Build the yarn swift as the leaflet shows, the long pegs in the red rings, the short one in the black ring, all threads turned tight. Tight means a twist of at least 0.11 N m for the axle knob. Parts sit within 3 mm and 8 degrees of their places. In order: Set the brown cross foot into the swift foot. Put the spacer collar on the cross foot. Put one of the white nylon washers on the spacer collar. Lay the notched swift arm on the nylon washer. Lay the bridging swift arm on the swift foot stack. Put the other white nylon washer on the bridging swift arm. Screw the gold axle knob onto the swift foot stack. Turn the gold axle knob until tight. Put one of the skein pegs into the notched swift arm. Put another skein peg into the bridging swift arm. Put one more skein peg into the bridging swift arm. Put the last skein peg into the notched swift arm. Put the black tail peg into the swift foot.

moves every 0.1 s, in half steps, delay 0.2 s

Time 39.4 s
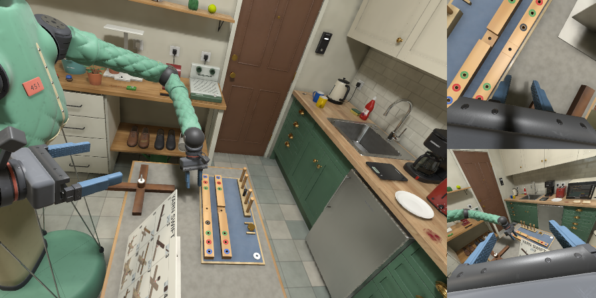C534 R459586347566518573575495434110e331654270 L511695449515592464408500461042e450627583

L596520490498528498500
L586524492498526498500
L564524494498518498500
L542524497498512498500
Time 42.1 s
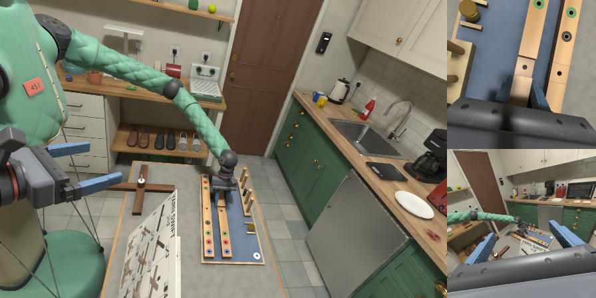C534 R458586347566518573575495434110e330654270 L543714446504591458400500490035e460634562

L466432506500486500500
L438434508500474500500
L422444509498466500500
L416454510498464500500
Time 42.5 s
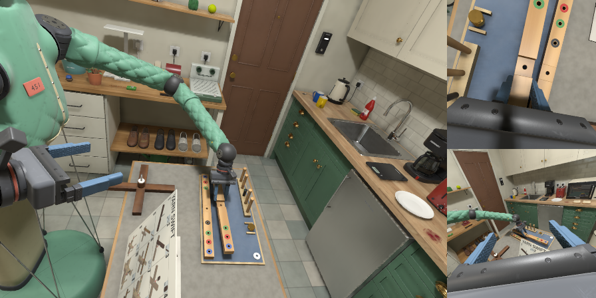C534 R459586347566518573575495434110e330654270 L538704446507591459401500483035e459630566

L414466510498464500500
L416472510498462500500e478498534
L416474510500462500500
L414476510500464502500
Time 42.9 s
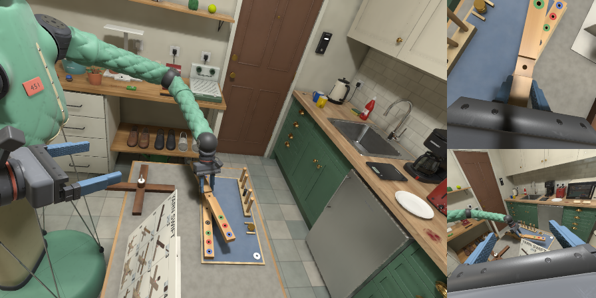C534 R458585347566518573575495434110e330654270 L521696448519591462410501457035e453627578

L417478512498464502500
L415480512498462500500
L415482512500464500500
L416484510500464500500
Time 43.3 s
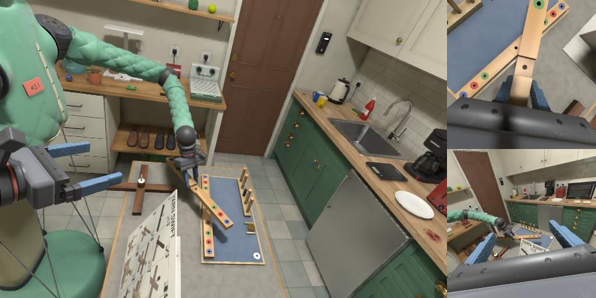C534 R458586347566518573575495434110e330654270 L504691450528591469426500433035e447629585

L415486512500462500500e484526501
L415488512500462500500e486528499
L413488512500464500500e488530495
L413492512500464500500e489536489
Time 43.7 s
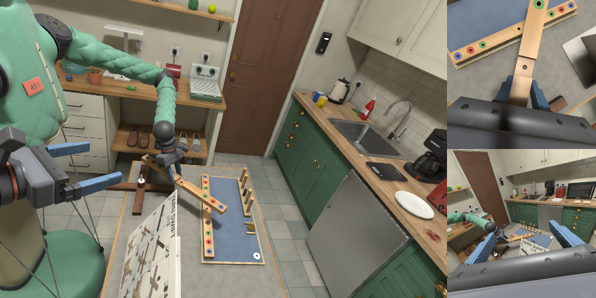C534 R458585347566518573575495434110e330654270 L486688452536591478448500415035e442635587

L415492512500464500500e491538485
L415494512500464500500e491542481
L415496512500464500500e490546475
L413500512500462500500e488552471
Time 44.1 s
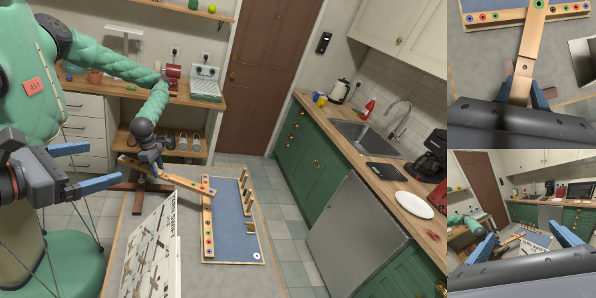C534 R458586347566518573575495434110e331654270 L468687454541591488473500404035e439642586

L413504512500464502500e494544468
L417508512502466502500e514518469
L434514508502474500500e526494472
L456518507502482500500e527486480
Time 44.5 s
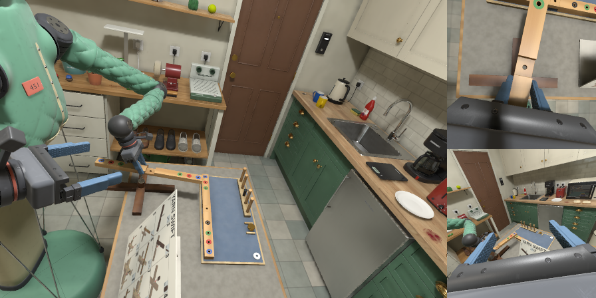C534 R458586347566518573575495434110e331654270 L450687456542591500501499400035e436652581

L476514506e515490489
Le508496495
L498498502500500500500
hold
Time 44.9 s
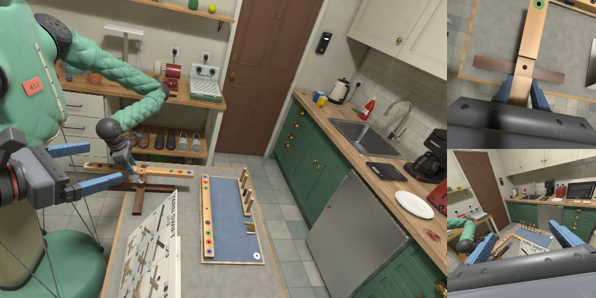C534 R459586347566518573575495434110e331654270 L443691457542591505512500401035e440651577

L498498500
L498506500500498498500e510492495
L500516498e514486495
L500520498e516484495
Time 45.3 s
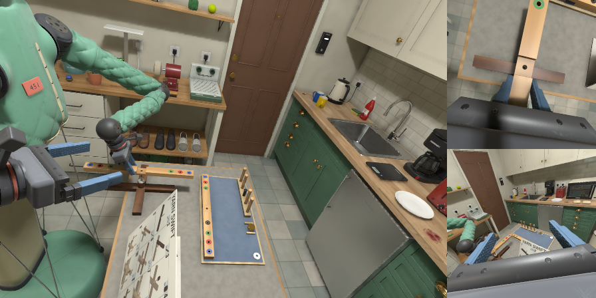C534 R458586347566518573575495434110e331654270 L443691457542591505512500401035e441651577

L498522502e514484497
L498518502e514484499
L498512502e516480497
L498504502e512486497
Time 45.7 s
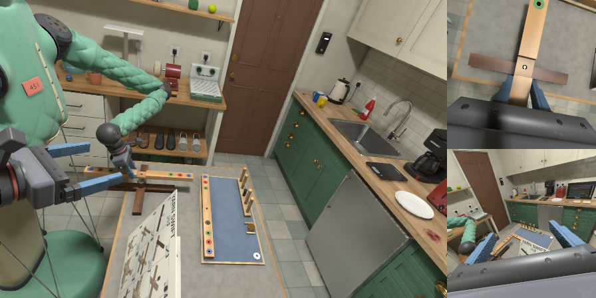C534 R458586347566518573575495434110e331654270 L443696456542591506513500401035e443648576

L498500502e506494498
hold
hold
L498510502
L498522502
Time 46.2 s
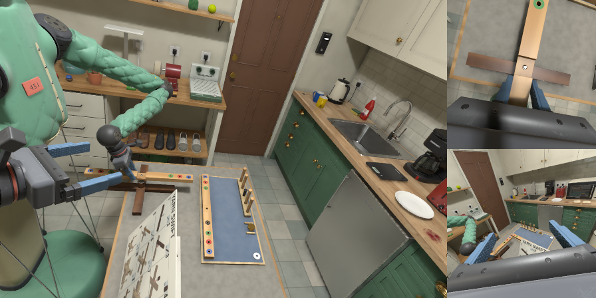C534 R458586347566518573575495434110e331654270 L443698456542591506513500401035e445646576

L498524502
L498516502
L496508502
L498502502500500500510
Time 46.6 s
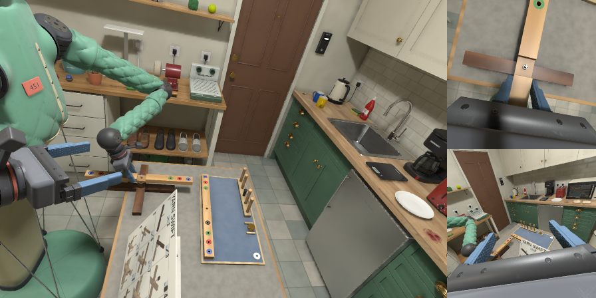C534 R458586347566518573575495434110e331654270 L443702456542591506513500401035e444647576

L498500502500500502508
hold
hold
hold
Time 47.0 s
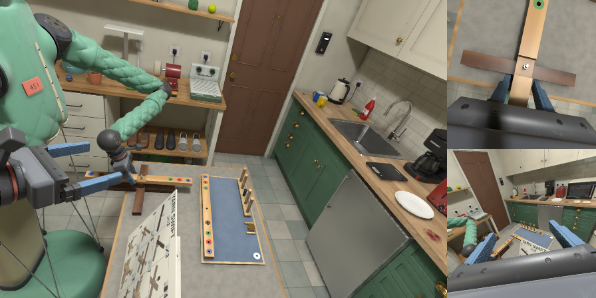C534 R458586347566518573575495434110e331654270 L443703456542590506513500401045e443648576

hold
L498472500
L502448500500502500500e534456494
L524442496500514498500e552414499
L548450493500526498500e545406509
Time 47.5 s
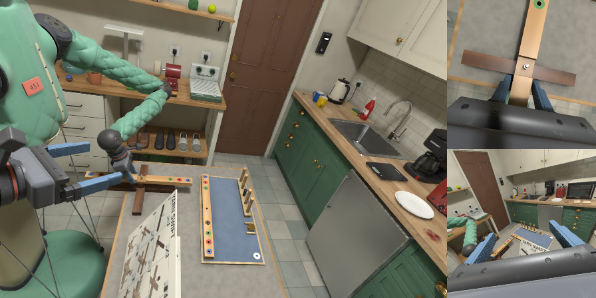C534 R458586347566518573575495434110e331654270 L443701456541591506513500401043e444647576

L561466490500532500500e525424520
L566480492500536502500e512436525
L566488492500538502500e508442524
L567494489498540500500e504448524
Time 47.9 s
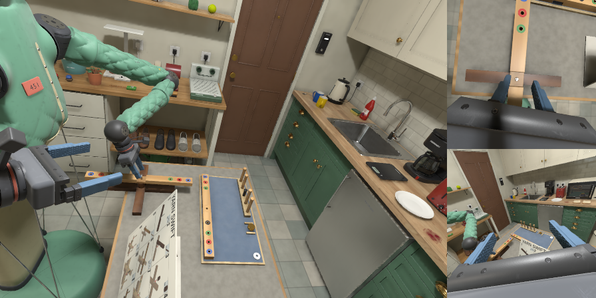C534 R459586347566518573575495434110e331654270 L452691455543590499497500400043e452631578

L569498487498540500500e505452518
L569498489500538500500e507454512
L567500489500538500500e507460508
L567502489498538500500e506462506
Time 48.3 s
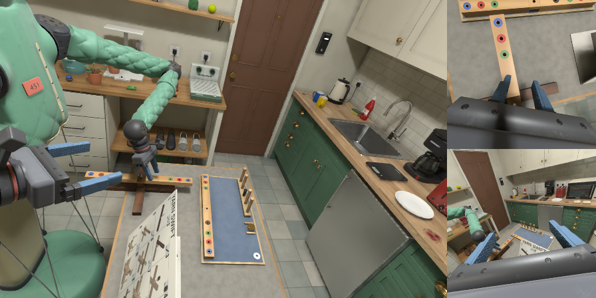C534 R458586347566518573575495434110e331654270 L465691453540591489473500404043e453619583

L569504489498540500500e510460501
L565504490500538500500
L568506491500538498500
L564508492500538500500
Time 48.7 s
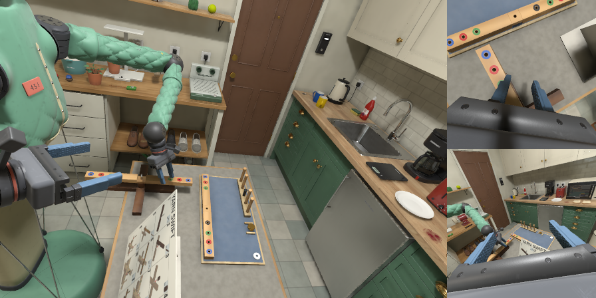C534 R458586347566518573575495434110e331654270 L482692450534591477444500417043e454611585

L568508491498540500500e521466479
L567508489498540500500e524466472
L565510490500538500500e526472468
L564512492500538500500e526478466
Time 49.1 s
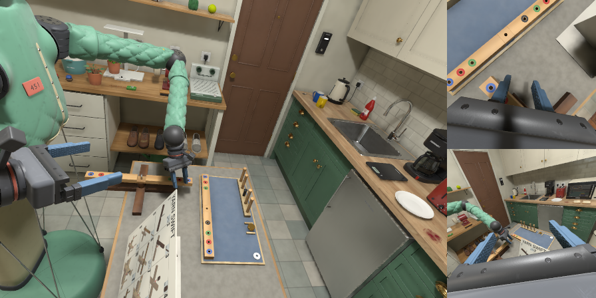C534 R458586347566518573575495434110e331654270 L496694448526591468423500437043e457604582

L564514492500538498500
L566514494500538498500
L562516492500538500500
L560518494500536500500
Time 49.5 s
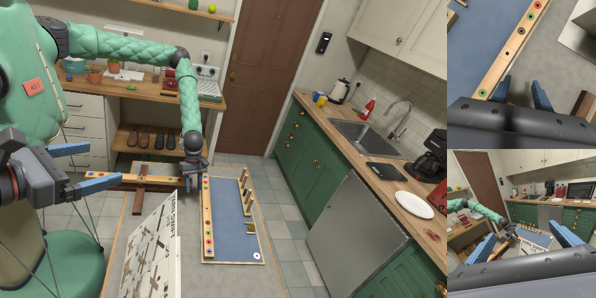C534 R458586347566518573575495434110e330654270 L511697446516591462408500461043e462599576

L548522495500530500500
L534522498500522498500
L516514499
hold
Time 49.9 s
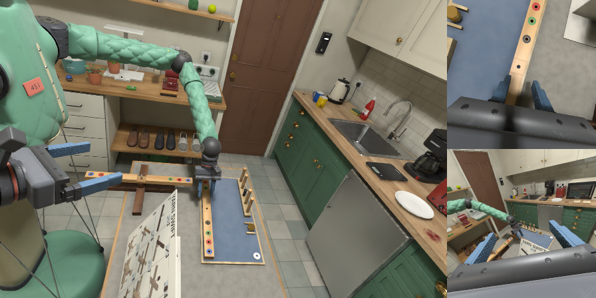C534 R459586347566518573575495434110e330654270 L524701444506591459401500485043e466601570

L498496502500500500500
hold
hold
L498524502
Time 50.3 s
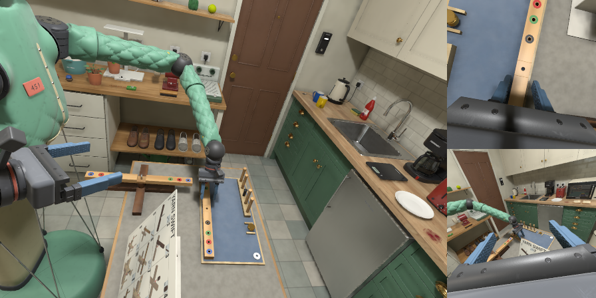C534 R458586347566518573575495434110e330654270 L526704444504591459400500490043e466604568

L498548502
L496552502e505534478
L498536502e505520482
L498518502e505516484
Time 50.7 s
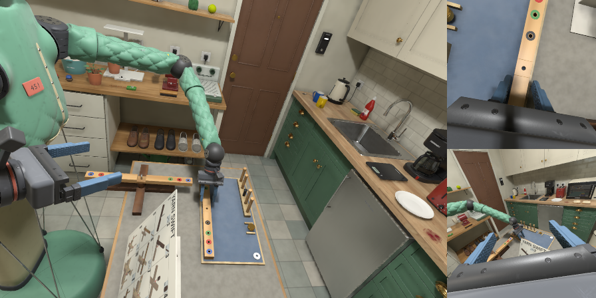C534 R458586347566518573575495434110e330654270 L526707444504591459400500490043e466607567

L496504500
hold
L496496502500500500460
L498498502500500500460
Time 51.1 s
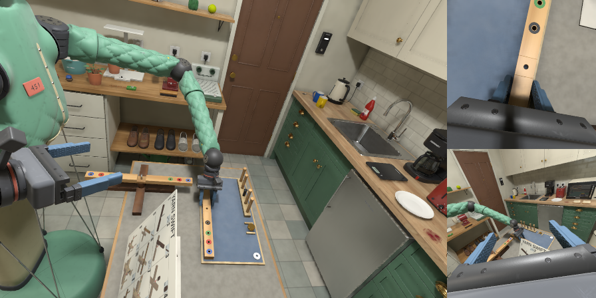C534 R458586347566518573575495434110e330654270 L526714444504591459400500490043e466609565

L498498502500500500460
L498498500500500498490
L498498500500500498490
L498498502500500500490
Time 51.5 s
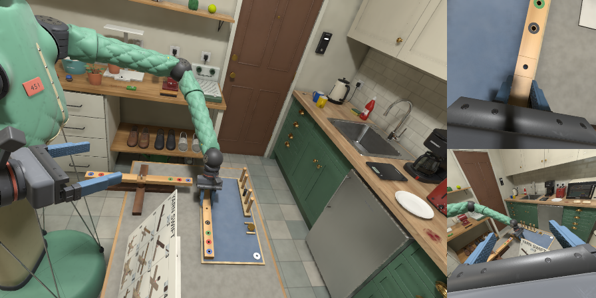C534 R458586347566518573575495434110e330654270 L526714444504591459400500490035e466609565

hold
hold
hold
hold
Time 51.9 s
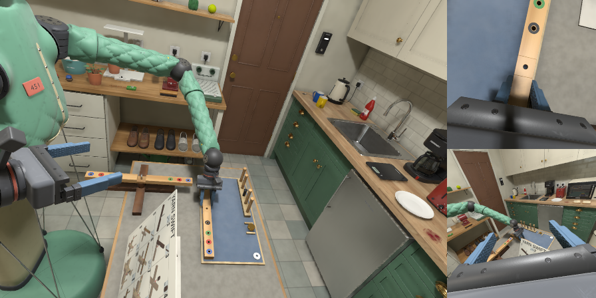C534 R458586347566518573575495434110e330654270 L526714444504591459400500490035e466609565

L498476502
L496450504
L485426513
L470418526
L448426538e477458552
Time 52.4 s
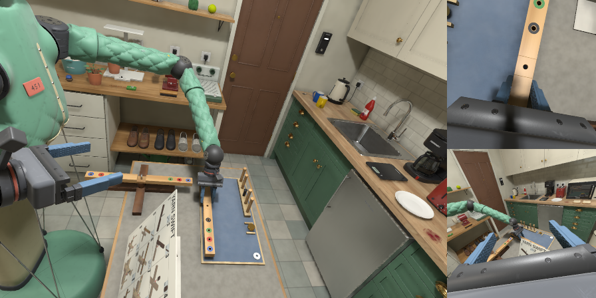C534 R459586347566518573575495434110e330654270 L526708444504591460400500490035e466606567

L431438543e474460554
L417450546e468470556
L413462544498498502500e464480557
L409472542e462486555
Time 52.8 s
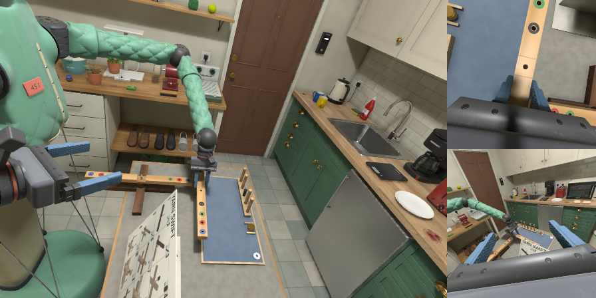C534 R458586347566518573575495434110e330654270 L514694452505591459400501490035e461596578

L404480540e460488555
L401486541500500500500e459492551
L400488539500498500500e459498547
L402492535e459504545
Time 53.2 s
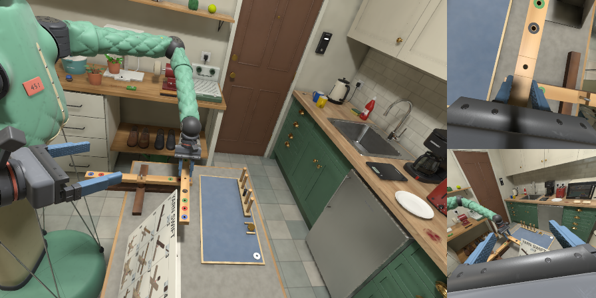C534 R458586347566518573575495434110e330654270 L494689460505591459401500489035e452592591

L402496533e459506543
L398500531e459508541
L397502525e462516533
L401506513500498502500e472520526
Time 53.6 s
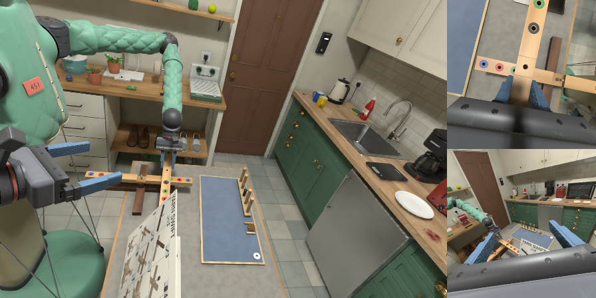C534 R458585347566518573575495434110e330654270 L473688467505591459401500488035e442591602

L410508502e483528511
L431508489e498526500
L457506481498500500500e511520485
L477502484
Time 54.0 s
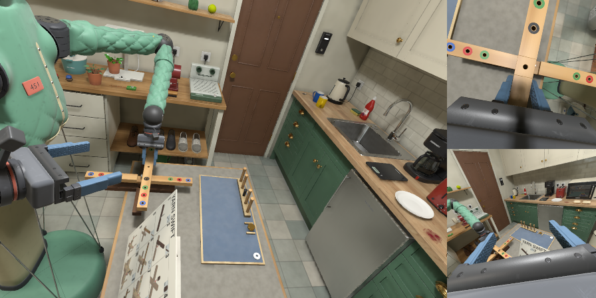C534 R458586347566518573575495434110e330654270 L454690468505591460401500487035e435596608

hold
hold
hold
L494508498
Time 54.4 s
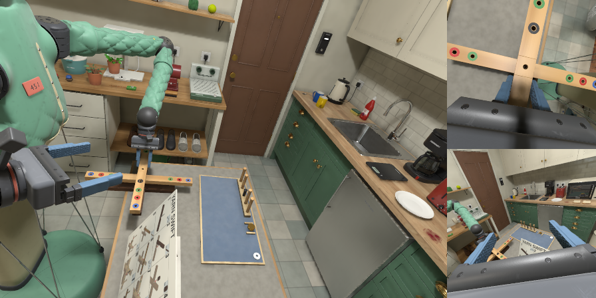C534 R459586347566518573575495434110e331654270 L450691465505591459401500487035e436599606

L492518495
L494526496
L498528500
L498526502
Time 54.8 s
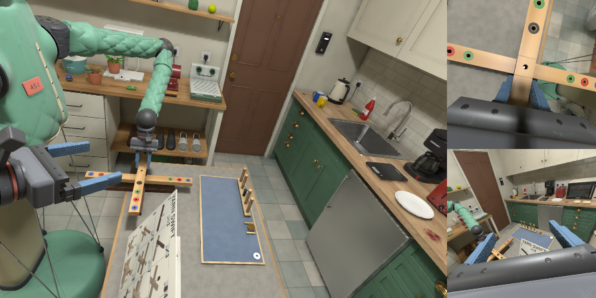C534 R458586347566518573575495434110e330654270 L449694465505591459401500487035e437601605

L498520502
L498516502e506506494
L498514502
hold
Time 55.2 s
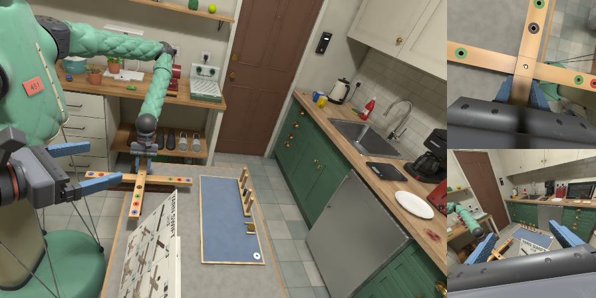C534 R458586347566518573575495434110e331654270 L450699465505591459401500487035e437605605

hold
hold
L496504502
L496508502
L498506502
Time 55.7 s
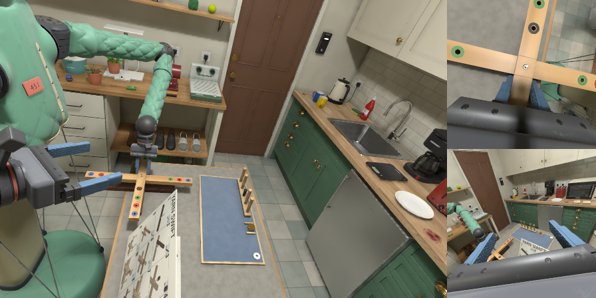C534 R458586347566518573575495434110e331654270 L450701465505591459401500487035e437605604

L498500502500500500510
L498498502500500500508
hold
hold
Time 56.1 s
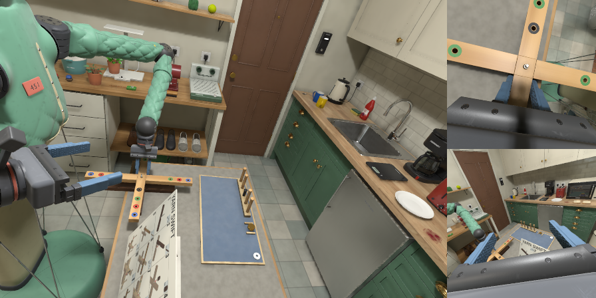C534 R458586347566518573575495434110e331654270 L450703465505591459401500487035e437607604

hold
hold
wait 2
L498472500
L500448498e506468502
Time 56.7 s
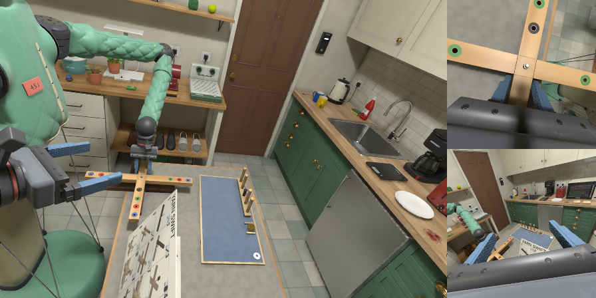C534 R458586347566518573575495434110e331654270 L450703465505591459401500487043e437607604

L519440489500496498500e517462491
L540446475500492500500
L567460459500488500500
L587474448502486500492e558488442
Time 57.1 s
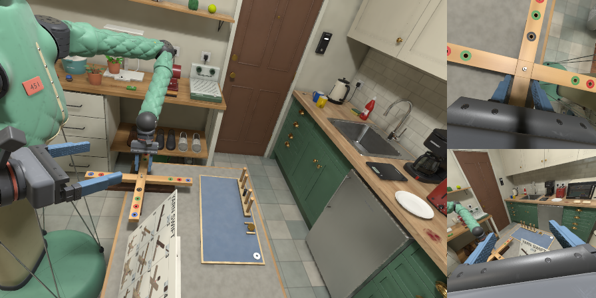C534 R458585347566518573575495434110e330654270 L451695464506591459401500486043e438602604

L596484441502484500500e564492432
L594488444500482500500e556498434
L592494444500482500500e553504430
L593496446502482498500e551504430
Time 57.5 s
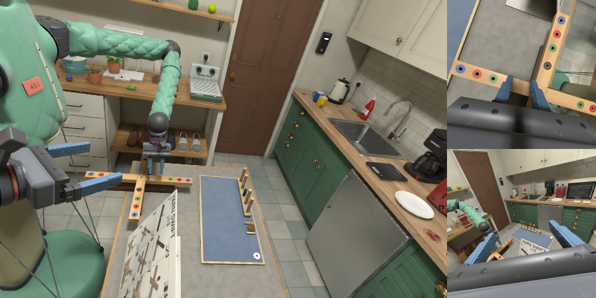C534 R459586347566518573575495434110e331654270 L468689454509592461403500476035e449598594

L593498446502482498500e549508427
L592500444500482500500e545512427
L592504444500484500500e543512425
L594506444500484498500e543512419
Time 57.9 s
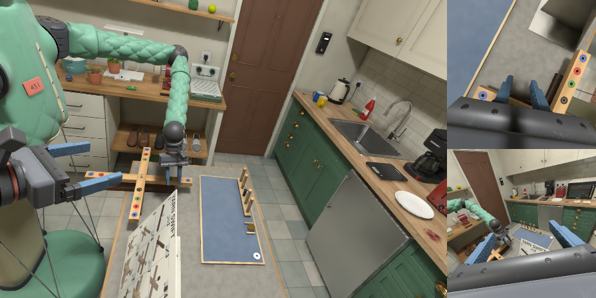C534 R458586347566518573575495434110e330654270 L489688441514592464407500463035e460599580

L595506446502482498500e539514421
L593506446502482500500e537516417
L593508446500482500500e534516414
L593510446500482498500
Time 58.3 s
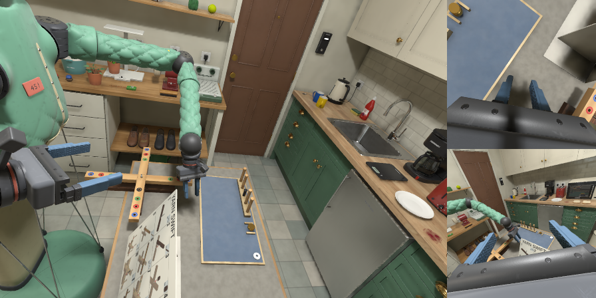C534 R459586347566518573575495434110e331654270 L510690429518592466412500452035e468601564

L593510446500482498500
L592512444500484500500
L594514444502484500500
L593514446502482498500e521518394
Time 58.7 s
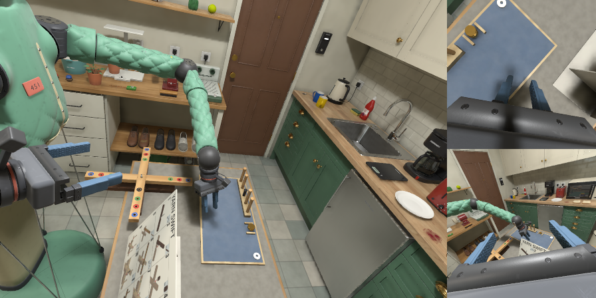C534 R458586347566518573575495434110e330654270 L530693418522593470419500441035e475604548

L595516446502482498500
L593516446500484498500
L591520446500484500500
L591522448502482500500
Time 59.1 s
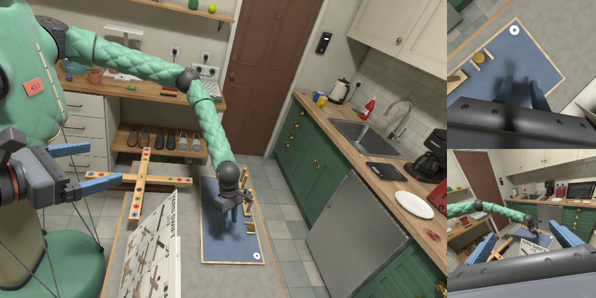C534 R459586347566518573575495434110e330654270 L551696405524593474427500432035e480607527

L589526450502482498500
L581528452500484498500
L560532466500488498500
L537528479
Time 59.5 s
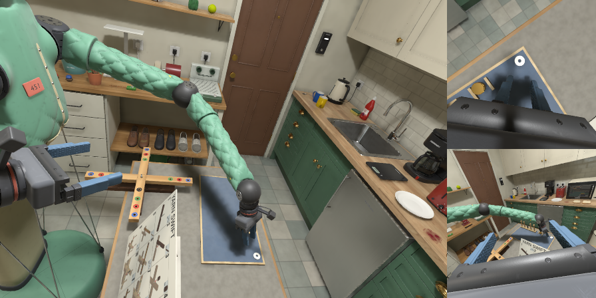C534 R459586347566518573575495434110e331654270 L571702394526594477436499423035e480614502

L518516495500496496500
hold
L498496506
hold
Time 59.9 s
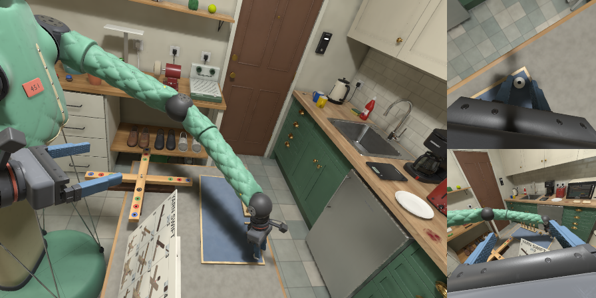C534 R459586347566518573575495434110e331653270 L581708388527594479440499420035e478619485

L496498500
L496514500
L496528500
L496530502
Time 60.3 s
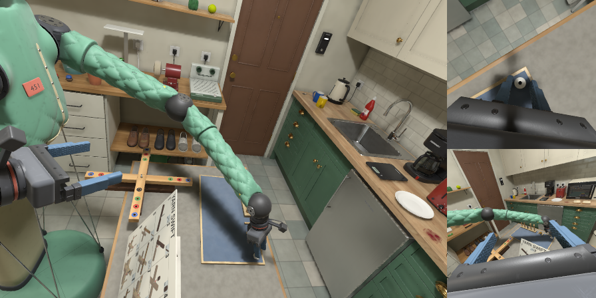C534 R458586347566518573575495434110e331654270 L581708388529593479441500419035e478619485

L496522504
hold
L496498502
L496496502500500500464
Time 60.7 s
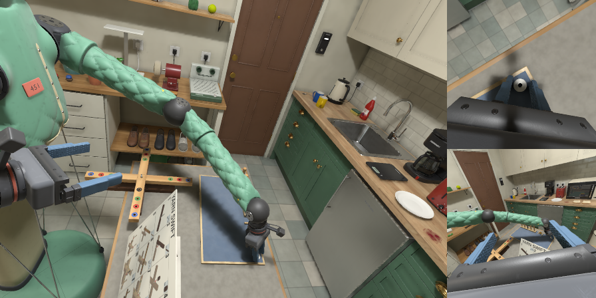C534 R458586347566518573575495434110e331653270 L581714388529593479441500419035e476623482

L496496502
hold
hold
hold
